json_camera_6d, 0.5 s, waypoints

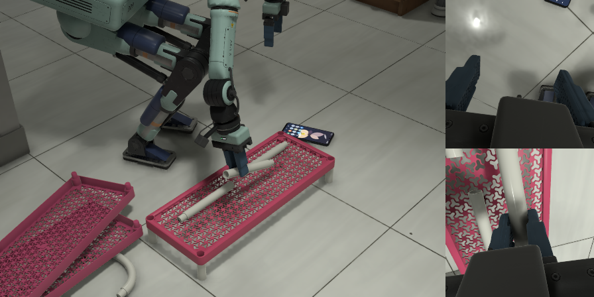R 42 55 1682, 23 86 46, 75 15 -65, 21. L 161 -360 2052, 3 81 59, -32 57 -76, 94. Camera 1222, -3 -81 -59
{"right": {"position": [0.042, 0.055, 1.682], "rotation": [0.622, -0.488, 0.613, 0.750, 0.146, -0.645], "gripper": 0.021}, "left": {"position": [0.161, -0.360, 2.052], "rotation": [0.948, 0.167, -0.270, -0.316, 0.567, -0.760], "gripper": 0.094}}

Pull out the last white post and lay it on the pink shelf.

{"right": {"position": [0.068, 0.078, 1.748], "rotation": [0.634, -0.680, 0.369, 0.714, 0.331, -0.616], "gripper": 0.000}, "left": {"position": [0.161, -0.360, 2.052], "rotation": [0.948, 0.167, -0.270, -0.317, 0.567, -0.760], "gripper": 0.094}}
